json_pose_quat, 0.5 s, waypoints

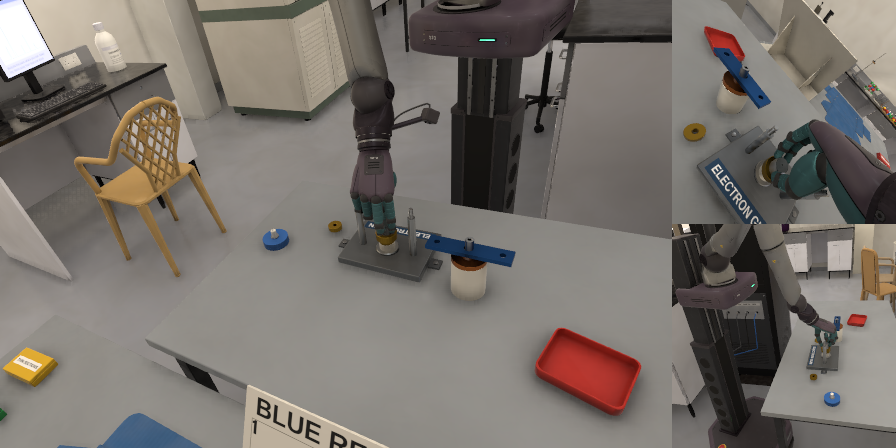R 497 46 80, 0 0 -100, 88 48 0, 17, tips 15 28 125, 24 59 126, 6 60 126, -10 40 60, -21 39 55. Base. Camera 1027 426 578, -58 -56 -60, -60 79 -15
{"arm": {"position": [0.497, 0.046, 0.080], "rotation": [0.000, 0.508, 0.861, 0.000], "gripper": 0.017, "thumb": [0.015, 0.028, 0.125], "index": [0.024, 0.059, 0.126], "middle": [0.006, 0.060, 0.126], "ring": [-0.010, 0.040, 0.060], "little": [-0.021, 0.039, 0.055]}, "base": [0.000, 0.000, 0.000]}

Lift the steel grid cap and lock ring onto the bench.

{"arm": {"position": [0.496, 0.044, 0.084], "rotation": [0.000, 0.271, 0.963, 0.002], "gripper": 0.002, "thumb": [0.016, 0.044, 0.120], "index": [0.023, 0.053, 0.123], "middle": [0.006, 0.052, 0.122], "ring": [-0.010, 0.041, 0.057], "little": [-0.021, 0.040, 0.052]}}
